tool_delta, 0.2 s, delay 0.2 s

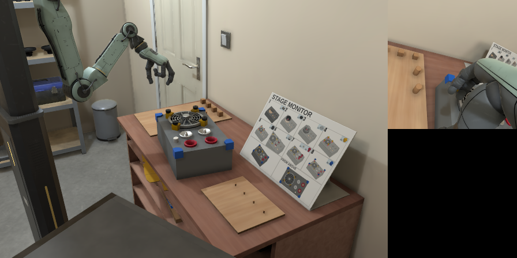R -170 490 1509, 0 100 -1, 99 0 -16, 65, tips 19 14 148, 31 98 150, 8 98 149, -13 49 80. Base. Camera 747, -1 45 90, 100 2 0

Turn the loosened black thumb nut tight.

R542478508501501485501t500500500i500500500m500500500r500500500
